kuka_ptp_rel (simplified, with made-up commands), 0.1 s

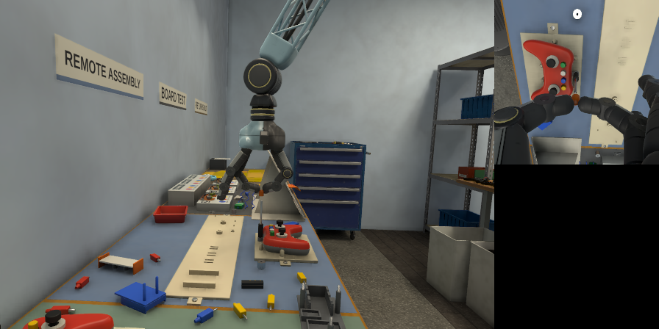R joints 49 42 10 109 -14 31 -12, 532 -415 945, -1 0 -100, 95 -31 -1, 4, tips 0 -16 158, 30 95 176, 0 12 161, -30 95 176. Torso joints 615. Camera 775 347 1103, -26 -96 -11, -97 26 3

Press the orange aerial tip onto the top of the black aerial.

PTP_REL {A1 -0.34, A2 0.05, A3 -0.35, A4 0.21, A5 -0.44, A6 -0.64, A7 0.03}
GRIP(0.0)
